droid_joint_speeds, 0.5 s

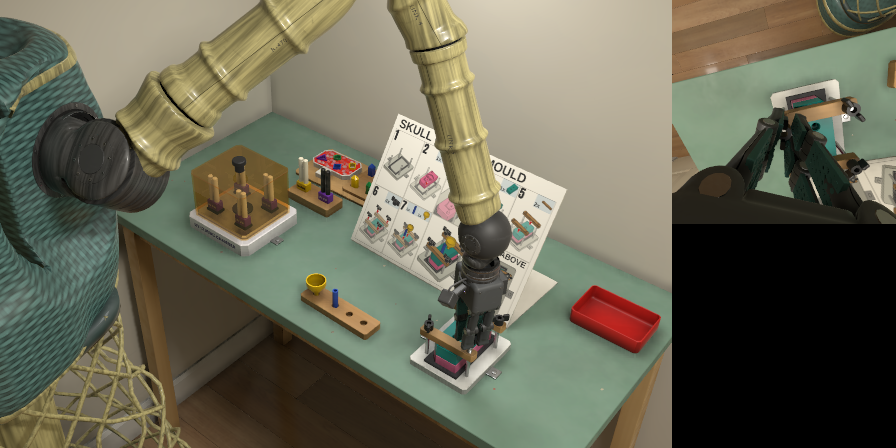R joints 139 33 -52 116 47 -22 -61, 351 -731 121, 1 0 -100, 67 74 1, 13. Torso joints 757. Base. Camera -764 -1054 1230, 70 38 -60, 47 -88 0

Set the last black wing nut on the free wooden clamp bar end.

[-0.01, 0.03, 0.02, -0.01, 0.00, 0.03, -0.01, 1.00, 0.000, 0.000, 0.000, 0.000]
